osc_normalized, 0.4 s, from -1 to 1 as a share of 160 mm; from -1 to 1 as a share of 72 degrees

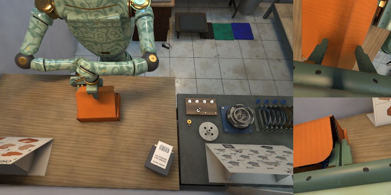R 493 -100 93, 99 4 -15, 4 -100 -1, 2. L 486 11 158, 0 -10 -100, -100 -6 0, 60. Base. Camera 893 291 984, -41 -2 -91, -1 100 -1

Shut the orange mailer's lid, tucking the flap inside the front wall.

[-0.001, 0.005, 0.000, 0.003, -0.002, 0.003, 0.71, 0.003, 0.001, -0.028, 0.000, 0.000, 0.000, -0.10, 0.000, 0.000, 0.000]
